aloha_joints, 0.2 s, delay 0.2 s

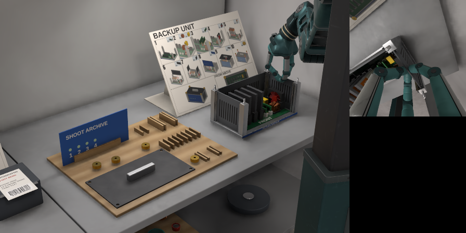R joints 18 40 60 37 -89 108, 599 -107 114, -1 -2 -100, -55 -84 3, 0, tips 0 -6 147, 9 5 149, -6 3 148. Torso joints 737. Base. Camera -926 557 816, 87 -17 -46, -19 -98 -1
[0.321, 0.699, 1.054, 0.644, -1.556, 1.886, 0.00, 0.000, -0.006, 0.147, 0.009, 0.005, 0.149, -0.006, 0.003, 0.148, 0.737, 0.000, 0.000, 0.000]

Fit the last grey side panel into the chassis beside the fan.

[0.321, 0.699, 1.055, 0.644, -1.558, 1.887, 0.03, 0.000, 0.000, 0.142, -0.010, -0.006, 0.136, 0.007, -0.005, 0.137, 0.737, 0.000, 0.000, 0.000]
